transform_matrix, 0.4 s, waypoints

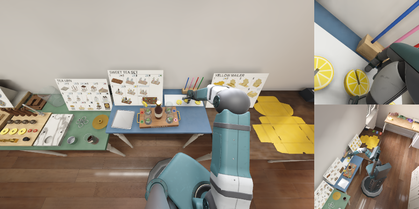R 569 408 27, 1 1 -100, 80 61 1, 38, tips 15 10 124, 16 83 125, 6 44 75. Base. Head 44 57. Camera -10 222 792, 38 38 -84, 70 -71 0
matrix: -0.606 0.796 0.009 0.569 0.796 0.606 0.007 0.408 0.000 0.012 -1.000 0.027; gripper: 0.038; thumb: 0.015 0.010 0.124; index: 0.016 0.083 0.125; middle: 0.006 0.044 0.075
base: 0.000 0.000 0.000
head: 0.775 1.003

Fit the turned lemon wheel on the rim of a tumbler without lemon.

matrix: -0.639 0.769 0.029 0.567 0.769 0.639 -0.012 0.409 -0.028 0.015 -0.999 0.044; gripper: 0.043; thumb: 0.016 0.007 0.124; index: 0.015 0.086 0.125
head: 0.762 1.003
